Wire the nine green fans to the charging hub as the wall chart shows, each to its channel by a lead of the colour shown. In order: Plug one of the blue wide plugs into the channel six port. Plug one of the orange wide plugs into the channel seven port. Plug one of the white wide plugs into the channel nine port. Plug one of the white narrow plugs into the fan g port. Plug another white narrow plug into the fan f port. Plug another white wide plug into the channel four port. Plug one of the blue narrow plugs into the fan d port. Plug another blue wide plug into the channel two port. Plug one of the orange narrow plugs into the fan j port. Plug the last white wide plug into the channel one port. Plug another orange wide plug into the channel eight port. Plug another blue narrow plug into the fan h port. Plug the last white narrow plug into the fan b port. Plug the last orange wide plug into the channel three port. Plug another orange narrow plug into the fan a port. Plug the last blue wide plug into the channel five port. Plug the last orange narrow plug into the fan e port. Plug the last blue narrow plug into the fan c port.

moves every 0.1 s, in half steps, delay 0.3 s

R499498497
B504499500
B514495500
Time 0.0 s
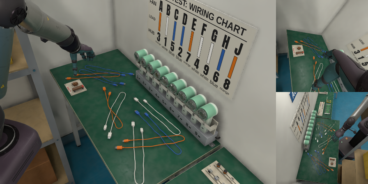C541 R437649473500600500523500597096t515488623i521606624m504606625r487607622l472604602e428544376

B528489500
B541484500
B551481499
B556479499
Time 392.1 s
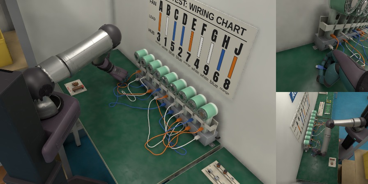C541 R480722542514591540594500467005t518528606i519554608m506543575r490540566l478539560e472613473

Rt501518490i503482488m500500497r500500497l501500497
Rm500500497r500500497
Rt501518489i504481487m500500497l500500498
R499496497m500500497r500500497l500500498
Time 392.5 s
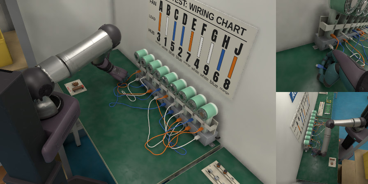C541 R480722543514591540594500467003t519532607i519555609m506543571r490540563l479539557e471613473

R499486497
R490468494500502500500t501518489i504480487m500500497r500501497l500501498
R472446489501506498500t500514491i503483489m500500497l500501498
R456434476501510498500t500510494i502487492m500500497r499501498l500501498
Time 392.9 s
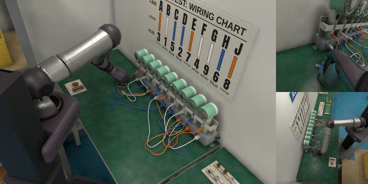C541 R480721542514591540594500467002t519532607i519556609m507543567r491540560l479539554e471613473

R444430462503514499500t500509495i502488493m500501498r499501498l500501498
R441436444503518499500t500511494i502486492
R442444425503522499500t501513493i502485490m500501499r500501499l500501499e497460490
R449454408502526496500t501514492i502483489m500501499r500502499
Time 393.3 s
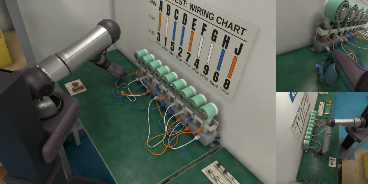C541 R476714540516591540593500464002t518533607i520555610m507543564r490541557l479541552e471608473

R459462395502528496500t502516490i504481487
R478468390502530496500t502518489i505480486
R501474386503532497500t502519488i505479485
R526480388503532497500
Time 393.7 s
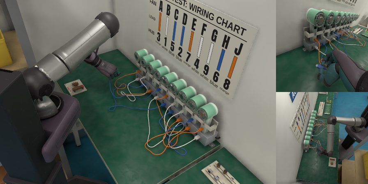C541 R466705528521590539588500453003t518533608i518555610m507545563r490543556l478542551e470600471

R548486392503532497500
R564492396502532496500e543484448
R570494401502532496500t501517489i504481486e544486445
R577496412502530496500t500513492i503485490e545488443
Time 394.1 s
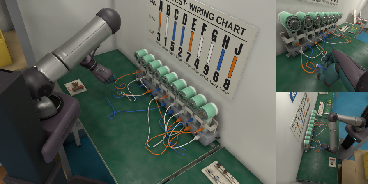C541 R467701511529588536579499438003t518533608i518555610m507545562r490543555l478542551e472594467

R585500429502528496500t500509494i503488492
R591504453501524498500
R594506480501520498500
R594508504501514498500
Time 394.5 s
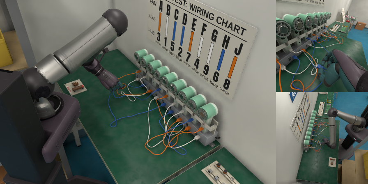C541 R479700495537587532567499426003t518533608i519555610m507545562r490543555l478542551e479591458

R590508517501510498500
R583508525499508497500
R572508529
R561506529e509520499
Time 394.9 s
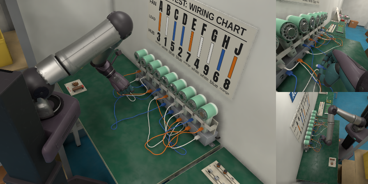C541 R494701492541587528558498419003t518533608i518555610m507545562r490543555l478542551e484591451

R551504529e510520497
R538502522502500501500
R523502513
hold
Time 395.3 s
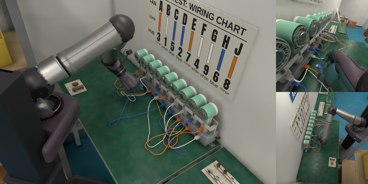C541 R506702496542587526556497417003t518533608i518555610m507545562r490543555l478542551e485593451

hold
hold
hold
R512496507499502497500
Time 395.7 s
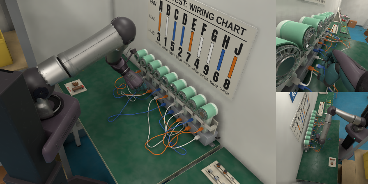C541 R510703499542587527556498417003t518533608i518555610m507545562r490543555l478542551e487595450

R526496515497504497500
R538496524497506497500
R541496525496506498500
R536498523
R528498516
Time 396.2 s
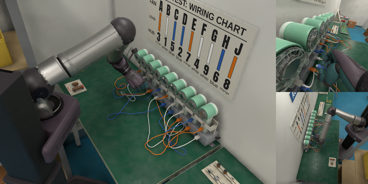C541 R513702500543587525555497416003t518533608i518555610m507545562r490543555l478542551e486596451

R518498509
R510498506501500498500
R507496505501502498500
R503496503501506498500
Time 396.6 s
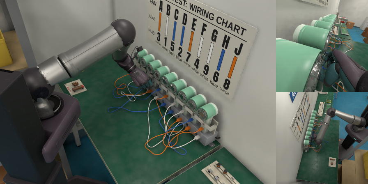C541 R519702504544587523553495415003t518533608i518555610m507545562r490543555l478542551e486598452

R504496502502508501500t501510494i503487491
R504496502502510501500t501512493i503485490
R506496502502510501500t501513492i503483489
R506494502500510500500t502515491i504482487
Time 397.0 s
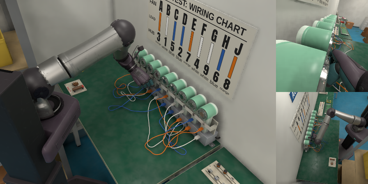C541 R520702504545586522552495414003t518533607i518556610m507545562r490543555l478542551e486599453

Rt503517490i504480486
Rt503518489i504479484
hold
Rt504518489
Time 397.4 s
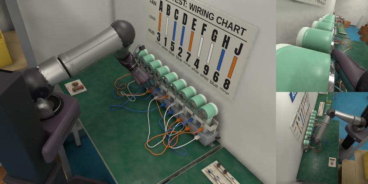C541 R520702505546587520547496412002t517533607i519556610m507545562r490543555l478542551e486600454

hold
hold
R504498502
R507500503
R509500504
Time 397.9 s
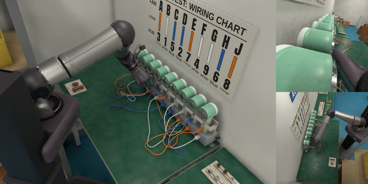C541 R520702505546587520546496411003t516533607i518556610m507545562r490543555l478542551e486600454

R509500506
R509498506
hold
hold
hold
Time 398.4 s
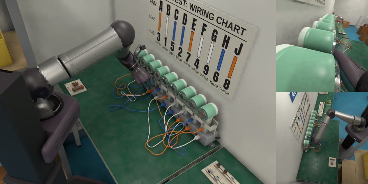C541 R520702505546587520546496411003t516533607i518556610m507545562r490543555l478542551e486601454

hold
hold
hold
hold
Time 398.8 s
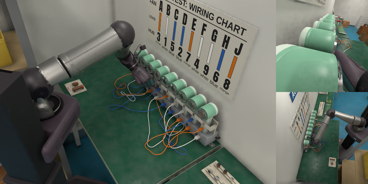C541 R521702505546587520546496411002t516534607i518556610m507545562r490543555l478542551e486601454

hold
R507496503t506517490
R509496504
R511496505
R513496505
hold
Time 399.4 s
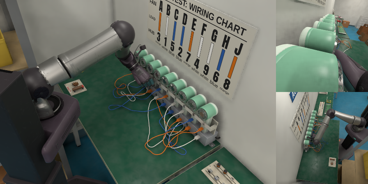C541 R521702505546587520546496411002t516534607i518556610m507545562r490543555l478542551e486601454

R509496504
hold
hold
R504498500
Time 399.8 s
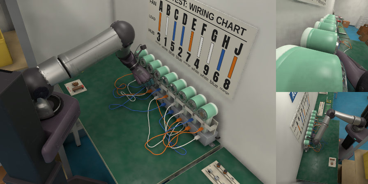C541 R521702506546587520546496411002t517533607i518556610m507545562r490543555l478542551e486601454

R499498497t504514493i504483489
Rt501505498i501494497
R499498497t500499500i500501500
Rt500496501i500503500
Rt500494501i500505500
